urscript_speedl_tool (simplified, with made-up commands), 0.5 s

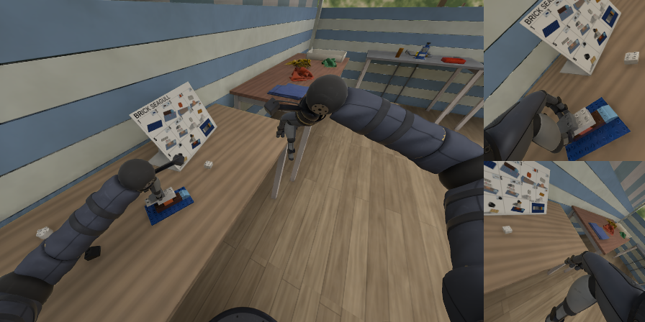R 137 319 434, 0 100 0, -11 0 99, 96, tips 15 -12 123, 21 106 124, 4 106 125, -13 107 122, -28 104 102. L -295 477 363, 0 100 1, 62 1 -78, 25, tips 14 -25 124, 24 -65 125, 6 -66 125, -10 -43 56, -22 -41 51. Base. Camera 562, 0 67 74, 100 0 0

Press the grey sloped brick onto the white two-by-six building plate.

right: speedl(in_tool([0.000, 0.000, 0.000, 0.00, 0.00, 0.00]), a=5)
right: rq_move(0)
right: set_thumb([0.000, 0.000, 0.000])
right: set_index([0.000, 0.000, 0.000])
right: set_middle([0.000, 0.000, 0.000])
right: set_ring([0.000, 0.000, 0.000])
right: set_little([0.000, 0.000, 0.000])
left: speedl(in_tool([0.000, 0.000, 0.009, 0.00, 0.00, 0.01]), a=5)
left: rq_move(228)
left: set_thumb([0.000, 0.000, 0.000])
left: set_index([0.000, 0.000, 0.000])
left: set_middle([0.000, 0.000, 0.000])
left: set_ring([0.000, 0.000, 0.000])
left: set_little([0.000, 0.000, 0.000])
set_base([0.000, 0.000, 0.000])
